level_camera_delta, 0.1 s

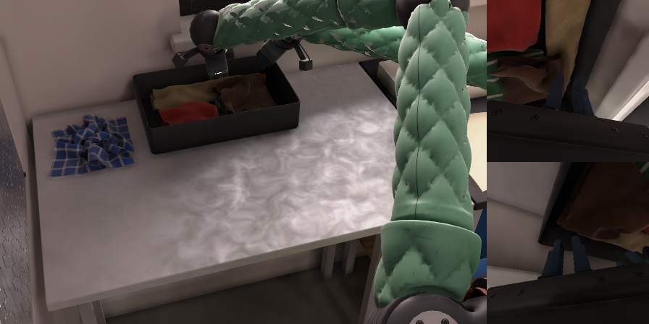R 56 837 1346, -32 82 48, -61 20 -77, 15. L -64 836 1310, 4 82 56, -19 -55 81, 16. Camera 943, 0 66 75, 100 0 0

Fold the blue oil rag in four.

R501492499500500500500 L500492499501500500500
